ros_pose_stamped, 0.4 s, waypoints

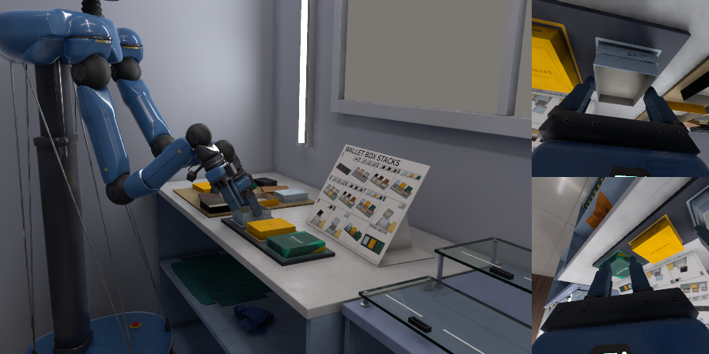R 514 -359 129, 47 -10 -88, 21 98 0, 32. L 560 -147 56, 40 19 -90, -41 91 0, 88. Base. Camera 547 -1752 513, 4 98 -21, 100 -4 1
right_pose: {position: {x: 0.5144, y: -0.3586, z: 0.1289}, orientation: {x: 0.104, y: 0.963, z: -0.027, w: 0.248}}
right_gripper: {position: 0.0325}
left_pose: {position: {x: 0.5602, y: -0.1472, z: 0.0562}, orientation: {x: -0.205, y: 0.952, z: 0.050, w: 0.220}}
left_gripper: {position: 0.0884}
base: {forward: 0.0000, left: 0.0000, turn_left: 0.000}

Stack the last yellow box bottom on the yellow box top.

right_pose: {position: {x: 0.5144, y: -0.3586, z: 0.1285}, orientation: {x: 0.105, y: 0.963, z: -0.023, w: 0.248}}
left_pose: {position: {x: 0.5606, y: -0.1474, z: 0.0625}, orientation: {x: -0.205, y: 0.953, z: 0.046, w: 0.220}}
left_gripper: {position: 0.0887}
base: {forward: 0.0002, left: -0.0001, turn_left: 0.000}
